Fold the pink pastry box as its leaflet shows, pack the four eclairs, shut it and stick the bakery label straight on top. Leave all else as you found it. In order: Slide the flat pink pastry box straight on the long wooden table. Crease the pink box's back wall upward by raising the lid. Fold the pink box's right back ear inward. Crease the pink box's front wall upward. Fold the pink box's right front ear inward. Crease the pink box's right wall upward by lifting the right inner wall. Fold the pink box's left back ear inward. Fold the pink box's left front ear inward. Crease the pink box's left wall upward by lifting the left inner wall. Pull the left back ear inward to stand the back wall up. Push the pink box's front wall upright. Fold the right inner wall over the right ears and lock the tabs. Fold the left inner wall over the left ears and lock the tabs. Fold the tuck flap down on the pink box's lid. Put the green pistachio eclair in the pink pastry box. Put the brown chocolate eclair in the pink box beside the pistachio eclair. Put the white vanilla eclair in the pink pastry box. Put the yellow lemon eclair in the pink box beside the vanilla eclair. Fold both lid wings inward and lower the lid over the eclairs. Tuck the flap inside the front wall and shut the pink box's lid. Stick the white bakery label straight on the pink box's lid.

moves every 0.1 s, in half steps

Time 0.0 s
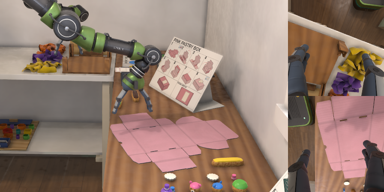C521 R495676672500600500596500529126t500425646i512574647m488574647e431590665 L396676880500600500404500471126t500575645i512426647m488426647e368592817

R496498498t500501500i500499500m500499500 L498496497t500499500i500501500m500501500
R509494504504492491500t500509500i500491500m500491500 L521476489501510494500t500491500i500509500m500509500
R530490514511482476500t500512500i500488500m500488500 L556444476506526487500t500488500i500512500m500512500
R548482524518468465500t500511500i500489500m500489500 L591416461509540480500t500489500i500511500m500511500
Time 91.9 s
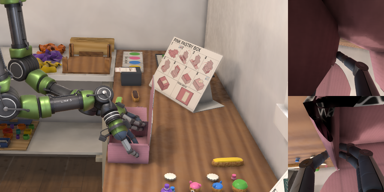C521 R500697619558581503497498600009t500487643i512514644m488512644e386646607 L505695675589537473526510596000t500507644i512493646m488493647e377647709

R486538500490508462500m500491496
R487538499491508460500i500495499m500492497
R489534498492508462500t500508497i500496499m500493497
R492526498493506464500
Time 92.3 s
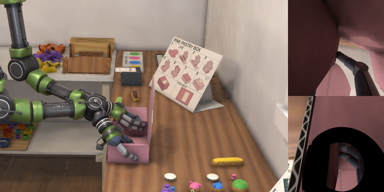C521 R499700619574567497502503600008t500487643i512513644m488511644e381647605 L505695675589537473526510596000t500507644i512493646m488493647e377647709

R492520498496506467500t500509497i500495499m500492497
R492524495497504469500t500510496i500494498m500494498
R493526493500500467500t500511496m500494499
R493528493502498470500
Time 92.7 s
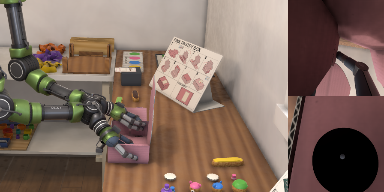C521 R499700619580559491507506600005t500486644i512509643m488508644e380647605 L505695675589536473526509596000t500507644i512493646m488493647e377647709

R492526491503496472500
Ri500498500
R492528491502494477500
hold
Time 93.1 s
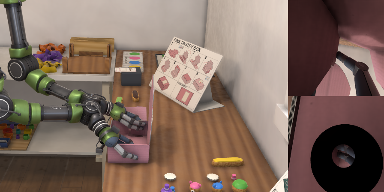C521 R499700619582557492508503600005t500486644i512508643m488508644e380647605 L505695675589535473526509596000t500507644i512493646m488493647e377647709

hold
R495522492497492488500t500511496i500499500m500497499
R494514494498492497500t500509496i500501500m500498499
R494506494499490503500t500508497m500499499
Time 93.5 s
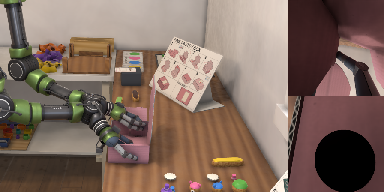C521 R499701619579561492507505600005t500485644i512509644m488508644e380647605 L505695675589536473526509596000t500507644i512493646m488493647e377647709

R495496496507488507500i500502501
R497492495512484516500t500507498m500499500
R500492496518480524500m500499500
R502492496521478529500i500499500m500498500
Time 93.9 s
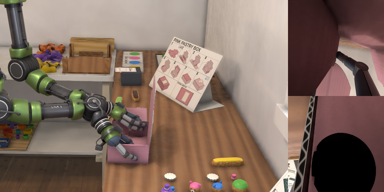C521 R498700619572569500500499600006t500487644i512511645m488510645e379647605 L505695675589537473526509596000t500507644i512493646m488493647e377647709

R503492498522480531500m500496499
R504492500522480534500t500503500i500501500m500498500
R506492498522482534500
R506494498523482535500
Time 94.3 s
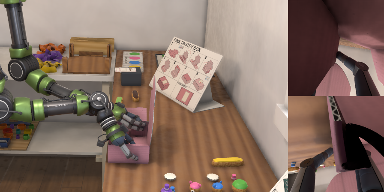C521 R499699619558580516491487599007t500486645i512511645m488510645e381647604 L505695675589537473526509596000t500507644i512493646m488493647e377647709

R506494498520484535500t500502500i500501501m500499500
R504496500513488525500t500502499m500498499
R503496501509492513500
Rt500503499i500499500m500497499
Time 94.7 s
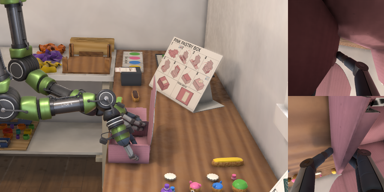C521 R499699619545585526487478597008t500485645i512512646m488510645e387646605 L505695675589537473525509596000t500507644i512493646m488493647e377647709

Rt500505498m500497499
Rt500504498
R498500501t500503499i500501500m500498499
Ri500501500 L500500500500500500500
hold
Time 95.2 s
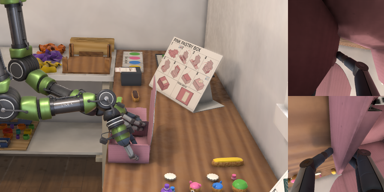C521 R499699619545585527486477596008t500486645i512512646m488510645e387646605 L505695675589537473525510596000t500507644i512493646m488493647e377647709

hold
Lt500482491m500521488
Ri500499500
hold
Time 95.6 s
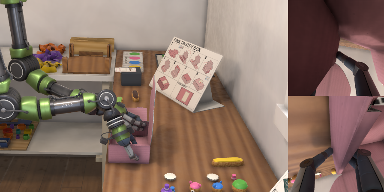C521 R499699619545585527487477596008t500485645i512512646m488510645e387647605 L505695675589538473525510596000t500507645i512493646m488493647e377647709

L498498501500500500500
hold
hold
Rt500504499m500497499
Rt500506498i500498499m500496499 Lt500489495i500510496m500513494
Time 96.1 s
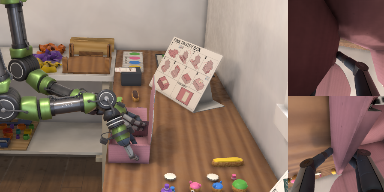C521 R499699619545585527487477596008t500486645i512512646m488510645e387647605 L505695675588538473525510596000t500507645i512493646m488493647e377647709

Rt500508497i500496498m500494498 Lt500498499i500502499m500502499
Rt500508497m500493498 Lt500501500i500499500m500499500
Rt500509497i500496499m500492497 Lt500502500i500497500m500497500
Rt500511496i500494498m500491496 Lt500503500i500497500m500497500
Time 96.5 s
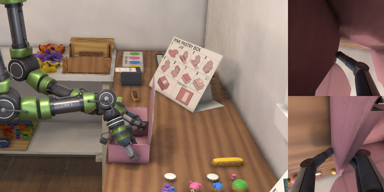C521 R499699619545585527486477596006t500487645i512511645m488510645e387647605 L505695675588538473525510596001t500509645i512491646m488491647e377647709

Rt500513494i500493497m500489495 Lt500506500i500494500m500493500
Lt500514500i500488500m500489499
Rm500488495 Lt500511500i500490500
Rt500512495 Lm500493500
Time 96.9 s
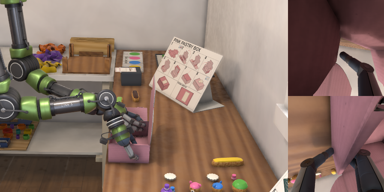C521 R499699619545585527486477596005t500488644i512510645m488510645e387646605 L505695675588538473525510596021t500520645i512482646m488482646e377647709

hold
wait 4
L496498500
L494498502
hold
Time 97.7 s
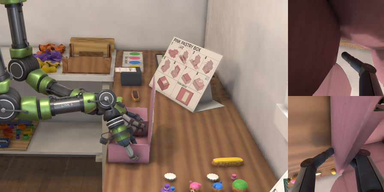C521 R499699619545585527486477596005t500488644i512510645m488510645e387646605 L505695675588538473525510596026t500522645i512479646m488479647e376647709

hold
Ri500494498m500487494
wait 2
Rt500514494i500492497m500485493 L500502500501500509500
Rt500516493i500490497m500484492 L503504501499500517500
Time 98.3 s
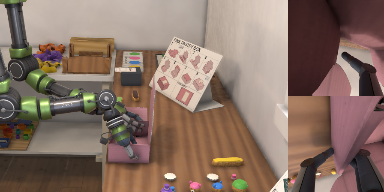C521 R499699619545585527486477596005t500488644i512510645m488510645e387646605 L504695675588539473525510596026t500522645i512479646m488479647e376647709

R497500499t500518492i500489496m500482491 L503502501500500522500
R497504499 L501496502501500523500
Rt500512495i500494498m500486494 L496480500501500523500
Rt500511495 L493462500499500524500
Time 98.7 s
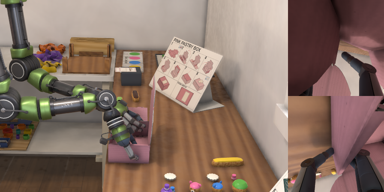C521 R499699619545585527486477596004t500488644i512510645m488510645e387646605 L505695675583549473524513596026t500522645i512479646m488479647e378647709

Rt500513494i500492497m500485493 L487452499499500524500
Rt500515493i500491496m500483492 L486446500499500524500
Rt500517492i500489496m500482491 L485444498500500526500
L485442502500502526500
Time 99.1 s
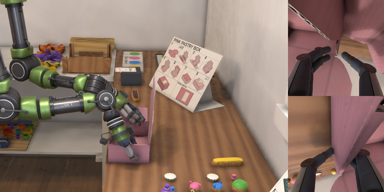C521 R499699619545585527486477596004t500488644i512510645m488510645e387646605 L503688675575560473521516596026t500522645i512479646m488479647e378647709

L481432519492506529500
L477422538487510532500
L474412552481514533500
L477414560478518536500
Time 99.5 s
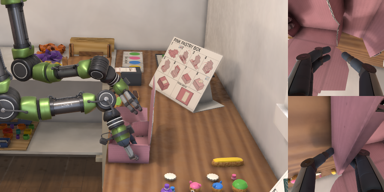C521 R499699619545585527486477596004t500488644i512510646m488510645e387647605 L499676680563570467522525594026t500522645i512479646m488479647e380647709

L485436569473522529500
L496466579470524519500
Ri500490496m500481490 L503490586465524513500
L507502593462524508500
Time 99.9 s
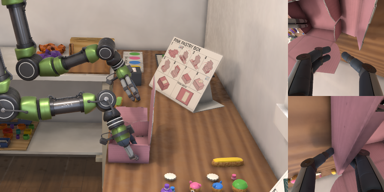C521 R499699619545585527486477596004t500488644i512510646m488510645e387647605 L498669691548571448529543586026t500522645i512479646m488479647e384647711

L510506593462524508500
L511508595461524506500
L512508592461524506500
L511512591463524505500
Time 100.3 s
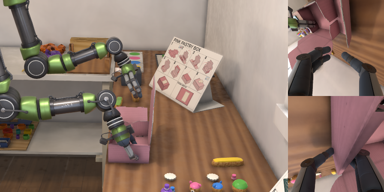C521 R499699619545585527486477596004t500488644i512510646m488509645e387647605 L500670705537559429537561570026t500522645i512479646m488479647e390645716

L512532578463524505500
L514560562462524503500
L515584545461524501500
L515598535462522500500
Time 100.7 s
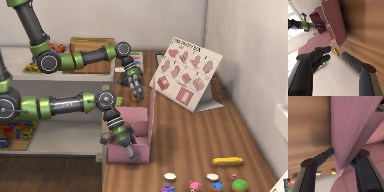C521 R499699619545585526486477596004t500488644i512510646m488509645e387647605 L502678716524543413544575549026t500522645i512479646m488479647e400642724

L512592519471516499500
L506584506483508499500
L503574493491504501500
L500566488496502500500
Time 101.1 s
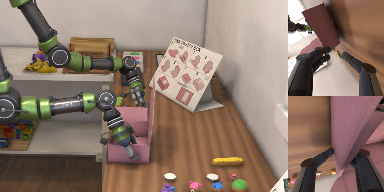C521 R499699619545585526487477596004t500488644i512510645m488509645e386647605 L504691718518530406547581535026t500522645i512479646m488479647e409637730

L499546491
hold
hold
hold
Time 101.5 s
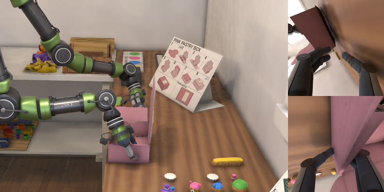C521 R499699619545585526486477596004t500488644i512510645m488509645e386647605 L504697717517529406547581534026t500522645i512479646m488479647e412636731

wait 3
L499498498
L501498497
Ri500491496m500480489
hold
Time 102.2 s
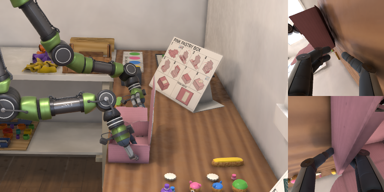C521 R499699619545585526486477596004t500488644i512510645m488509645e386647605 L504697717517530406547581534026t500522645i512479646m488479647e412636731

hold
L497498481499502498500
L498496463497502495500
L500496448494504494500
L500494445494504494500
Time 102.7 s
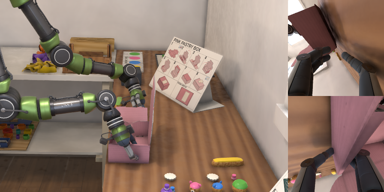C521 R499699619545585526486477596004t500488644i512510645m488509645e386647605 L504697713517528405549581533026t500522645i512479646m488479647e411636729

L501494442496504493500
L501494442496504493500t500504501i500496501m500496500
L500492445493504493500
L503488448491506494500
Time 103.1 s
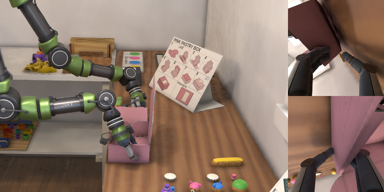C521 R499699619545585526486477596004t500488644i512510645m488509645e386647605 L504696704515525404552580529031t500525646i512477647m488477647e410637726

L503486453488506493500i500498500
L502484456490506495500t500503500i500497500m500496500
L499488465484496505500t500506500i500493500m500491500
L493492474482486516500i500493500m500493500
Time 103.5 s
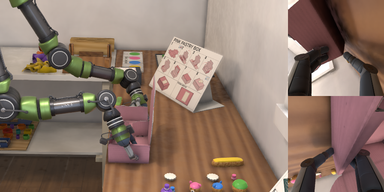C521 R499699619545585526486477596004t500488644i512510645m488509645e387647605 L505694697513518403555581523038t500528646i512474647m488473647e411637724

L488496481478476526500i500493500
Ri500492497 L486496485479472530500m500499500
L485494488477470531500i500496500
L486494490477470531500
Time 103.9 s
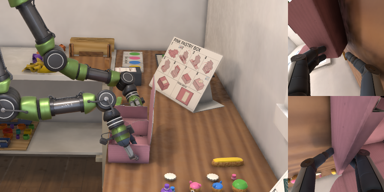C521 R499699619545585526486477596004t500488644i512510645m488509645e386647605 L504693694525510404539590519047t500532646i512468647m488468647e406640723

L486494490476470532500
L488494489476472532500i500499500
L487496487476472532500i500501500
L485496488477472531500
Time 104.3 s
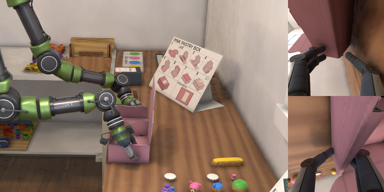C521 R499699619545585526486477596004t500488644i512510645m488509645e387647605 L502692693539503408519598511047t500532646i512466647m488468647e399642721

L485496488477470531500
L487496487481472529500t500503500i500499500m500499500
Rm500479488 L490492480495484522500t500504499i500499500
L495486474513498513500
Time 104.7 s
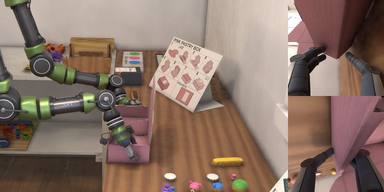C521 R499699619545585526486477596004t500488644i512510645m488509645e387647605 L501692691552502414502600503049t500533646i512467647m488468647e392645718

L498482468527508504500t500503499m500499500
L501480468534512502500t500502500i500499500m500498500
L500482467536512501500t500501500
L498484468537512502500i500499500
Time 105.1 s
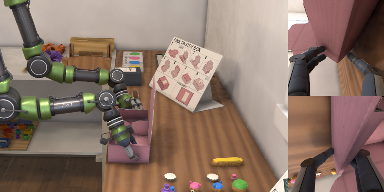C521 R499699619545585526486477596004t500488644i512510645m488509645e387647605 L501690686547517413500598519053t500536645i512466646m488467647e391645716

L498486468534510502500t500499500i500499500
L498488468534508502500
L499488469534508502500
L499490469535508503500
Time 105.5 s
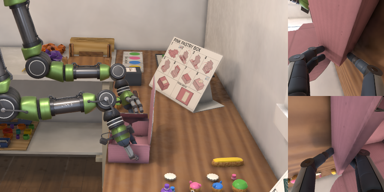C521 R499699619545585526486477596004t500488644i512510645m488509645e387647605 L500688682543534416500593538053t500536645i512465646m488466647e391645714

L501490468535506503500t500499501i500501500
L501494468535506503500
L499496469536504501500
Ri500493498 L499498469536504501500i500502500
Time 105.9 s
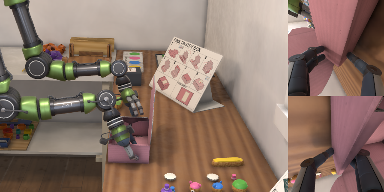C521 R499699619545585526486477596004t500488644i512510645m488509645e387647605 L501688677539551423500583555053t500535646i512464647m488466647e392645712

L499500469536504501500
L499500469537504502500t500499500i500501500m500501500
L498504475537502502500t500493498i500505499m500505499
L497506481539500501500
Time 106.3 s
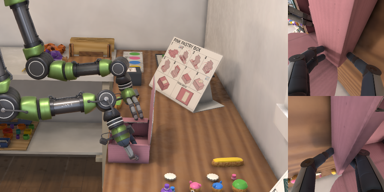C521 R499699619545585526486477596004t500488644i512510646m488509645e387647605 L501688673537566434501570571052t500534646i512464647m488467647e394644709

L496508486540500500500t500494499
L497508488540500500500t500495500i500505500m500503500
L499508491539500499500i500505500m500503500
L498510494538500500500t500496500i500506500m500503500
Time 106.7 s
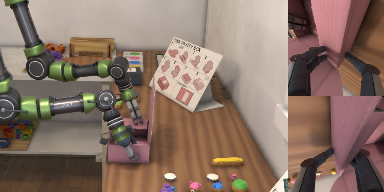C521 R499699619545585526486477596004t500488644i512510646m488509645e387647605 L500690671537579450501553585043t500529645i512468646m488472646e396644706

L498510494538500500500t500496500i500505500m500503500
L498512497536500501500t500496500i500505500m500503500
L499512498533500500500t500496500i500505500m500503500
L498514501531500499500i500505500m500503500
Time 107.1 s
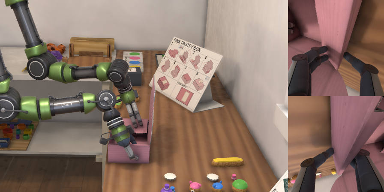C521 R499699619545585526486477596004t500488644i512510646m488509645e387646605 L500691671537587467501535594036t500526645i512472646m488475646e398643702

L498514501529500501500t500496499i500505499
L498512504526500500500t500496499m500503499
L498510504523500499500i500504500m500503500
L498508504519500500500t500497500i500503500
